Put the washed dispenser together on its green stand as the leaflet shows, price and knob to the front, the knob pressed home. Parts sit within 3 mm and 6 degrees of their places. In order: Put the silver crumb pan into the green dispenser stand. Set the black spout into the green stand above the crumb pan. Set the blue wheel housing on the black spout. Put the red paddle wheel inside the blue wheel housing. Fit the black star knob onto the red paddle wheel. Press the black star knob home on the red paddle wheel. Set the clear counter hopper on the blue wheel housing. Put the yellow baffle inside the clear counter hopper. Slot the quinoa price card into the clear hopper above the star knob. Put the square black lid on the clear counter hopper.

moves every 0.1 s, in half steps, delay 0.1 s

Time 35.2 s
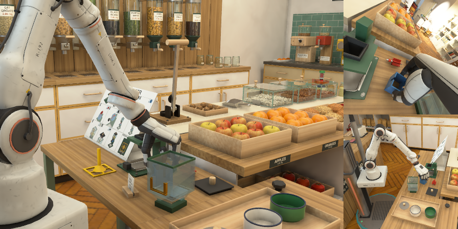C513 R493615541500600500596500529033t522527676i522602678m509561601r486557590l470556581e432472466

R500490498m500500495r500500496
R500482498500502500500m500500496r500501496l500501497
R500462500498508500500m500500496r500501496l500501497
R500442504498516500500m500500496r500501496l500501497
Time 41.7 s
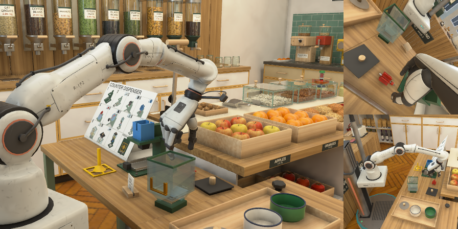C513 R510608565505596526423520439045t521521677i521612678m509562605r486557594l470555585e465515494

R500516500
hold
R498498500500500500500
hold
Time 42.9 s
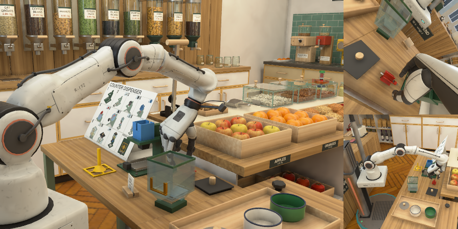C513 R509614566505596526421520442033t521528677i521603679m509562605r486557594l470555585e466517495

R498516498t500505500i500493500
R500518498t500505500i500493500
R500516498t500505500i500493500
R498514498t500505500i500493500
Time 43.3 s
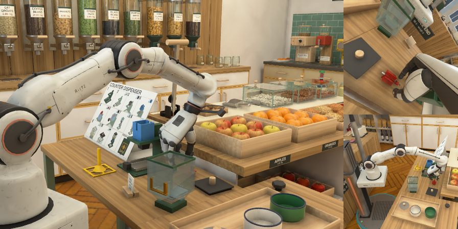C513 R509619566505596526422520441021t522535677i522594679m509562605r486557594l470555585e466519495

R498512498t500505500i501492500
R500510498t500506500i501492500
R500504498t500506499i501492499
Rt500506499i501492499
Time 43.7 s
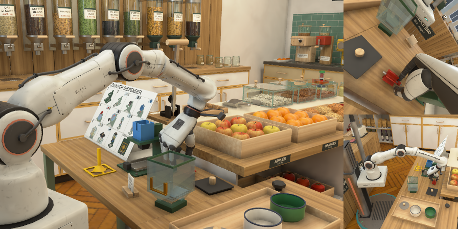C513 R509622566505596526422520441009t522542677i523584679m509562605r486557594l470555585e466520496

Rt500505500i501494500
Ri500495500
Rt500502499i500497498
Rt500508497i501491496m500500496r500501497l500501497
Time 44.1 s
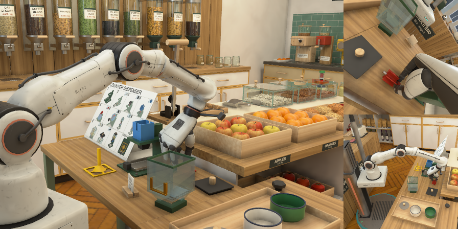C513 R509622566505596527422520441003t522545677i523578679m509562605r486557594l470555585e466520496

Rt501515495i502486494r500500496l501500496
Rm500500495r500500496l501501496
Rt502515496i503485495m500500495r500500496l501501496
Rr500500496
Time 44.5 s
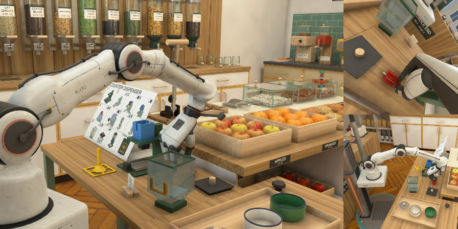C513 R509622566505596527422520441002t521547676i523577678m509562600r486557590l470556580e466520496

R498494498500498500500m500500496r500501496l500501497
R497488494500494500500t501515496m500500496r500501496l500501497
R494478481500486500500
R487474467500478500500m500500496r499501496l500501497
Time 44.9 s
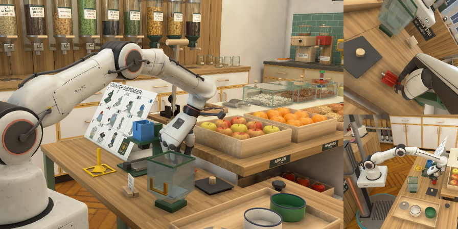C513 R508620565504596527424520439002t522547676i524577678m509562595r486558584l470558576e466519496

R480476452498466500500
R475484440498458500500t502515496m500501496r500501497l500501497
R473500440498460500500
R474512448498466500500m500501498r500502498
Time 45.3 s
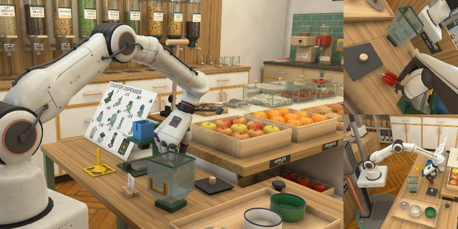C513 R504617554497596528442521421002t521547676i524577678m509563590r486559581l469559573e462508492

R481520464498478500500
R490520479498488500500
R495516488498494500500
R498510496
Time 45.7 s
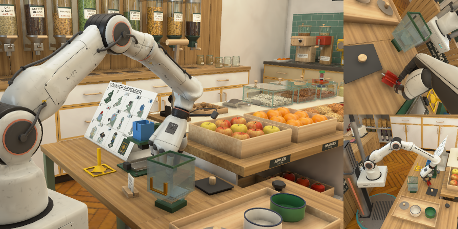C513 R500621548494596527454521414002t522547676i524577678m509564589r486560579l469559572e459502490

R498502498498500500500
hold
hold
hold
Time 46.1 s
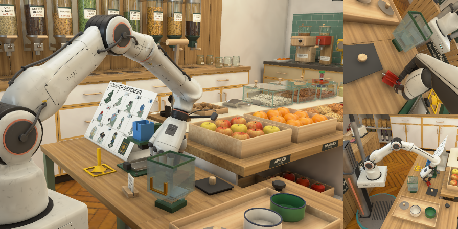C513 R500622548494596526455520413002t522547676i524577678m509564589r486560579l469559572e459503490

Rt501507498i500492497
Rt499500500i500499500
R500496498t500499500i500501500
Rt500499500i500502500
R500490498t500498500i500502500
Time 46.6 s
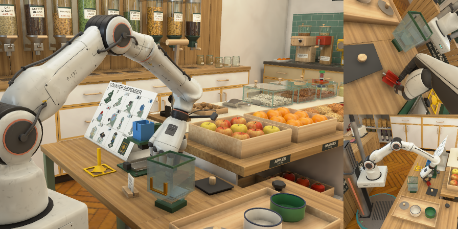C513 R500622548494596526455520413005t521545677i524579679m509564589r486560579l469559572e459503490

R498484498t500498500i500502500
R498472500498500498500t501492500i499512500m500499506r500500504l500498504
R498466502494498498500t500488500i498517500r500498505l500498505
R498464506485498493500t500484500i498520500m500499511r500498510l501498508
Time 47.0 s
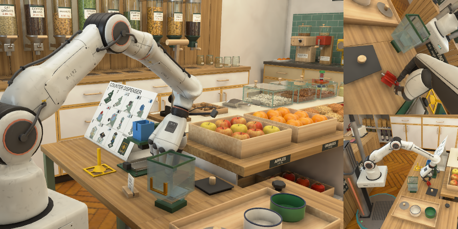C513 R500619547494596526455520413008t521543677i524581678m509564589r486560580l469559572e458501489

R497468508477498488500t500490500l501499506
R495480510471496486500t500497500m499501505r500499506l500500504
R493492509469496485500t500502500m499500503l500500502
R493500509475498486500m500500503r500500503l500500502
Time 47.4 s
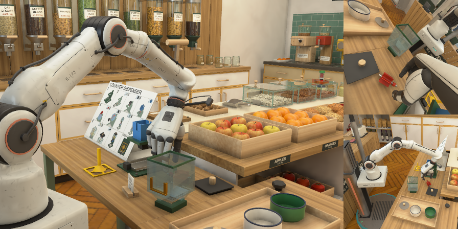C513 R500612548500599514458512410033t521528677i522603678m509562601r486558590l469556581e456505494

R496500506483498489500l501500502
R498500500490500495500m500500502l501500502
Rl501499501
hold
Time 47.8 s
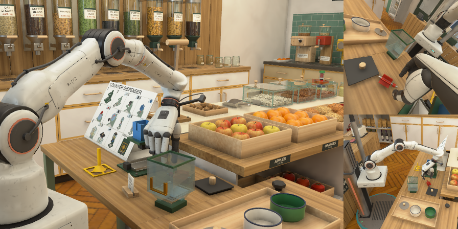C513 R499612549508600497460501408032t521530677i522604678m509562604r486558593l470556584e454512500

Rm500500501
Rt500503500i500496500
R500504498t500505500i500494500
R500512498i500494500
R500522498500502500500t500504500i500494499
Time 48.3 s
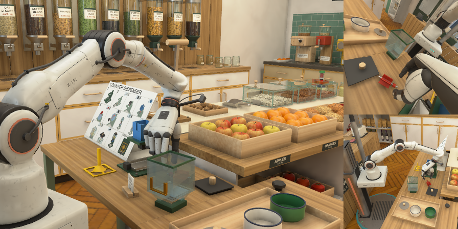C513 R499612549508600497460500409027t521532677i522600678m509562605r486558594l470555584e454512500

R500528498t500504500i500494499
R500530498500502500500t500504500i500495500
R500528498t500504500
R500520498t500504500i500496500
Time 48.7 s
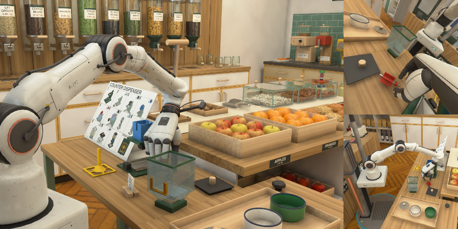C513 R499618549508600496458500409019t522537677i522594678m509562605r486558594l470555584e455516501

R500512498t500504500i500495500
Rt500504500i500495500
Rt500504500i500495500
Rt499504500i500494500
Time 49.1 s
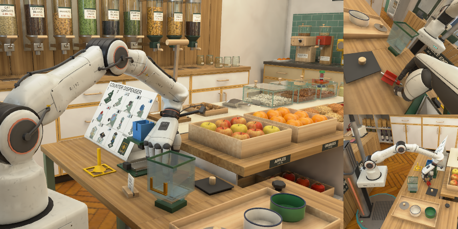C513 R500622549508600496458500409013t522542677i522589678m509562605r486558594l470555584e456517502

Rt499504500i500495500
Rt500504500i501494500
Rt500505500i501494500
Rt500502500i500496500
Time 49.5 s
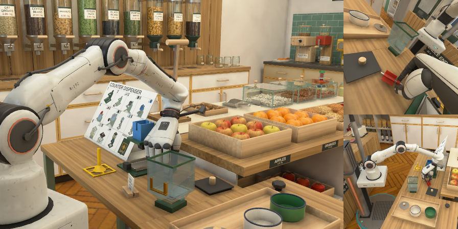C513 R500622549508600496458500409003t521547677i523582679m509562606r486558594l470555584e456517502

Rt501506498i501494497m500500499r500500499
Rt501512496i502488495m500499495r500500496l500501497
R498492498t502517495i503484494l501501496
R498480498i502485495m500500495r500500496
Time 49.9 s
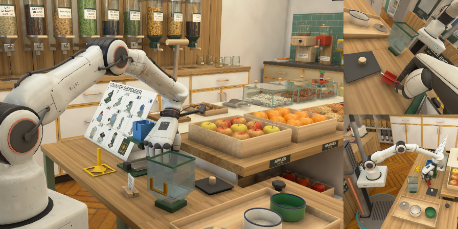C513 R500622549508600496458500409001t521549676i523580678m509562604r486558592l470556583e456517502

R496460498500496500500m500500495r500500496l501501497
R494440498500490500500i503484494r499500496l501501497
R488418499500482500500m500500496r499501496l500501497
R480402502500474500500m500500496r500501496l500501497
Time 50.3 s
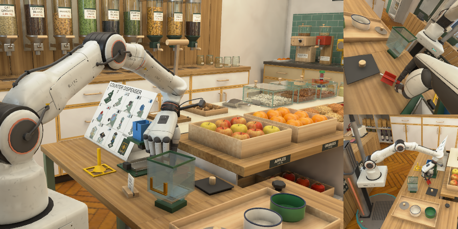C513 R499614549508600497461500408000t521549676i523580678m509562597r486558587l470557578e454512500

R469396509500468500500
R460398517498464500500m500500496r500501496l500501497
R452400524498460500500
R445406532498456498500i502485495m500501497r499501497l500501497
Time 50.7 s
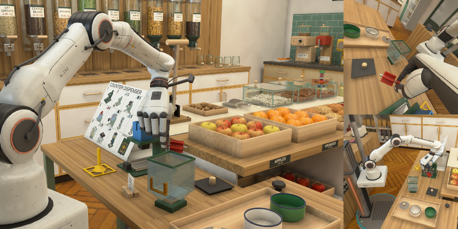C513 R494595551508600500480502402000t521549676i524579678m509562594r486558583l470558575e445499496

R439414539496450498500
R432426543496448498500m500502498r499502499
R434446545496448498500
R434462545496446498500
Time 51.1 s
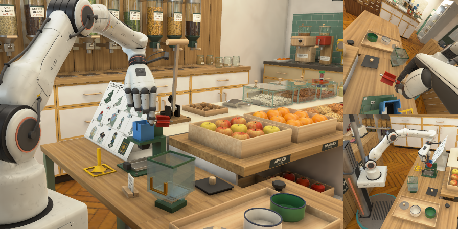C513 R480574560508600502520500402001t521549676i523580678m509563590r486560580l469560572e433491493

R442484541496450500500
R455502532498458500500
R472514522498470500500
R483512511500482498500
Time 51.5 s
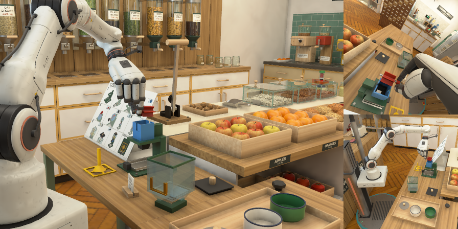C513 R469570568508600502551497414001t521549676i523580678m509564589r485560580l469560572e424488493

R492508503502492500500
hold
hold
hold
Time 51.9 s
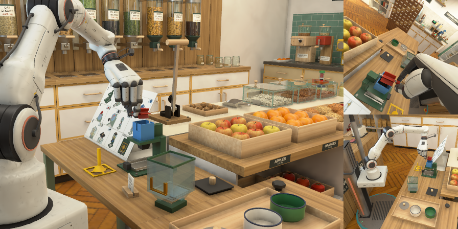C513 R465572571508600502561497421001t521549676i523580678m509564589r485560580l469560572e422488492

hold
hold
hold
R502496496
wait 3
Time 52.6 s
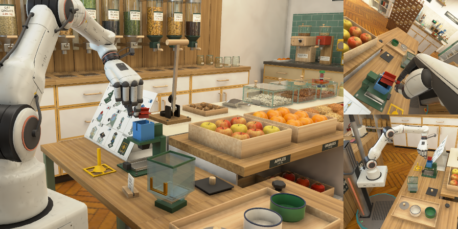C513 R466572571508600503561497421001t521549676i523580678m509564589r485560580l469560572e422487492

R500500496502502498500
R500504496502504496500
R499508494504506494500
R499512494505508492500
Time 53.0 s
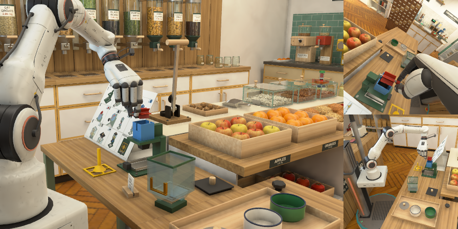C513 R466573571509599503560497420001t521549676i523580678m509564589r485560580l469560572e422487492

R498514496504508494500
R498516496504506496500
R500516496
R500512498t503516495r500501499
